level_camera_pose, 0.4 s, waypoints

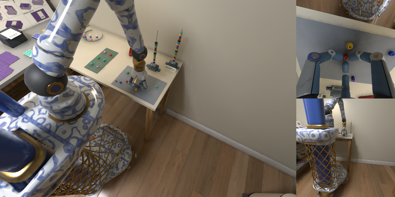R -15 684 531, 0 100 0, -68 0 73, 15, tips 0 -16 132, 14 8 131, -14 8 131. Base. Camera 1479, 5 84 54, 100 -6 0
R496671383500600500432500573015t500500500i500500500m500500500 B500500500

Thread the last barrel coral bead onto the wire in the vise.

R496675383500600500432500573015t500500501i500500501m500500501
